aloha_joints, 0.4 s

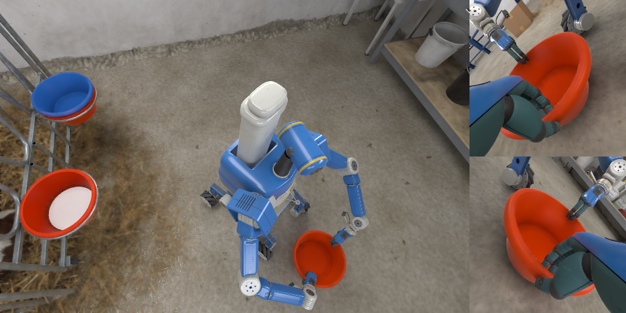R joints 32 44 -48 79 91 -59 -70, 516 -166 123, 0 0 -100, 2 100 0, 15, tips 16 36 123, 21 65 125, 4 66 124. L joints 41 45 -62 77 99 -53 -71, 521 140 123, 0 0 -100, 2 100 0, 15, tips 15 -36 124, 20 -66 125, 4 -66 125. Torso joints 21. Base. Camera 154 -490 1640, -28 37 -89, 73 68 5
[0.715, 0.786, -1.074, 1.349, 1.735, -0.918, -1.247, 0.15, 0.015, -0.036, 0.124, 0.020, -0.066, 0.125, 0.004, -0.066, 0.125, 0.558, 0.766, -0.832, 1.380, 1.582, -1.035, -1.230, 0.15, 0.016, 0.036, 0.123, 0.021, 0.065, 0.125, 0.004, 0.066, 0.124, 0.021, 0.000, 0.000, 0.000]

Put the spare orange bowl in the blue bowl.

[0.742, 0.829, -1.087, 1.412, 1.746, -0.919, -1.199, 0.00, 0.018, -0.063, 0.112, 0.020, -0.049, 0.119, 0.004, -0.056, 0.121, 0.567, 0.798, -0.824, 1.439, 1.582, -1.052, -1.183, 0.00, 0.019, 0.061, 0.112, 0.021, 0.047, 0.119, 0.005, 0.058, 0.121, 0.021, 0.000, 0.000, 0.000]
